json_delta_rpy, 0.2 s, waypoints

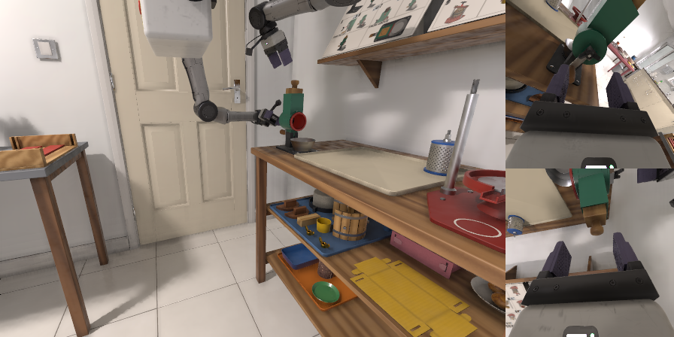R 383 42 1093, 50 5 -86, -10 100 1, 70. L 438 220 863, 8 -100 1, -86 -7 51, 62. Base. Camera -23 -861 953, 29 91 -29, 95 -30 0

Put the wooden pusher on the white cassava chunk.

{"right": {"position": {"x": -17.5, "y": -6.6, "z": 18.0}, "rotation": {"roll": -0.2, "pitch": 0.3, "yaw": -0.1}}, "left": {"position": {"x": -0.6, "y": -0.3, "z": 0.3}}, "base": {"forward": -0.1, "left": 0.1, "turn_left": 0.0}}
